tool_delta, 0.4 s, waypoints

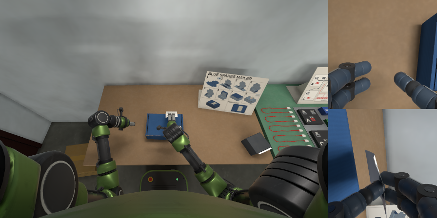R 46 755 377, 1 45 89, -1 -89 45, 0, tips 0 -6 144, 12 5 147, -12 6 146. L -231 775 330, -1 95 30, 100 1 0, 28, tips 0 23 146, 12 -22 146, -12 -22 146. Base. Head 0 60. Camera 1771, 0 87 50, 100 0 0

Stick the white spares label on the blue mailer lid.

R528502495496501502500t500517491i500481490m500483491 L500500500500500500501t500500501m500500500 B500500500
